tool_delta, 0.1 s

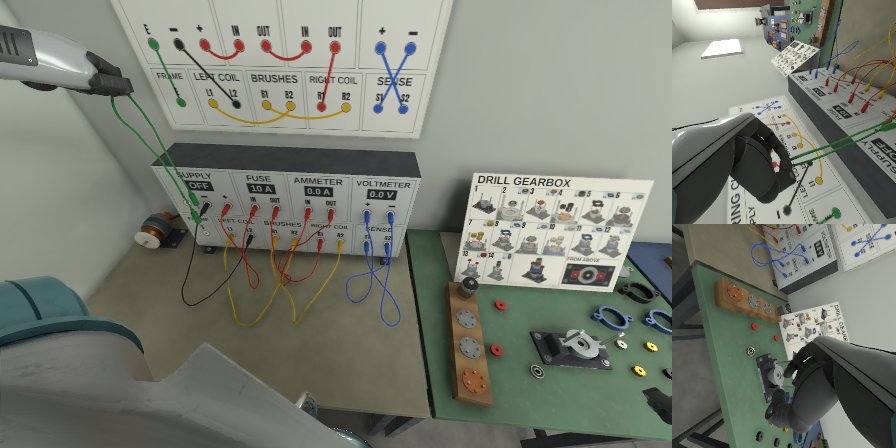R 488 463 39, 37 92 14, -35 0 94, 11, tips 18 28 106, 17 66 108, 6 43 74. L -325 130 400, -7 56 82, -100 0 -9, 0, tips 17 -41 108, 19 -51 109, 7 -45 62. Base. Head 29 46. Camera 626, 0 72 70, 100 0 0

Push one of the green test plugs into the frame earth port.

R500500500500500500501t500500500i500500499m500500500 L517522505501505500500t503486490i503514490m500500500 B500500500
